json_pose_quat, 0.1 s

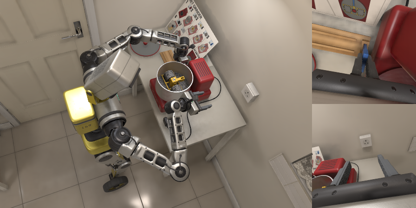R 521 -173 331, 94 3 -34, 3 -100 0, 70. L 590 206 100, 0 0 -100, -5 -100 0, 11. Base. Camera -37 -620 1491, 24 39 -89, 92 -39 7
{"right": {"position": [0.521, -0.173, 0.331], "rotation": [0.011, -0.817, -0.011, -0.576], "gripper": 0.070}, "left": {"position": [0.590, 0.206, 0.100], "rotation": [0.000, -1.000, 0.024, 0.000], "gripper": 0.011}, "base": [0.000, 0.000, 0.000]}

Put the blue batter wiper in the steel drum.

{"right": {"position": [0.521, -0.173, 0.332]}, "left": {"position": [0.590, 0.207, 0.141], "rotation": [0.000, -1.000, 0.024, 0.002], "gripper": 0.000}}
